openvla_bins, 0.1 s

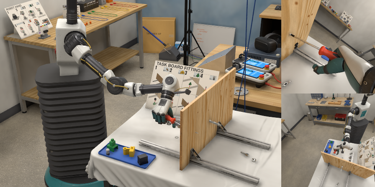R 114 164 1906, 3 95 30, -52 27 -81, 0, tips 53 16 119, 18 28 75, 5 34 68, -9 33 60, -24 37 53. Base. Camera 1853, -3 -90 -44

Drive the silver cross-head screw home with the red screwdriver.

127 128 129 130 127 131 2 128 128 128 128 128 128 128 128 128 128 128 128 128 128 128 128 128 128
